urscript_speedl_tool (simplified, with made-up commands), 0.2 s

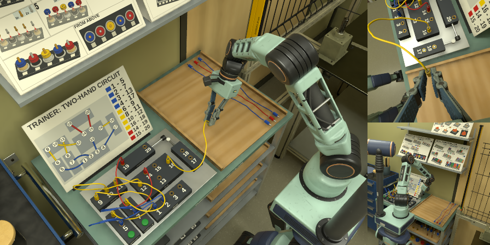R 111 1025 799, -27 92 -29, -67 4 75, 13. Base. Camera 1208, 1 80 61, 100 -1 0

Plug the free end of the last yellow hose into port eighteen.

speedl(in_tool([0.153, 0.058, 0.070, -0.01, 0.88, -0.13]), a=5)
rq_move(255)
set_base([0.000, 0.000, 0.00])
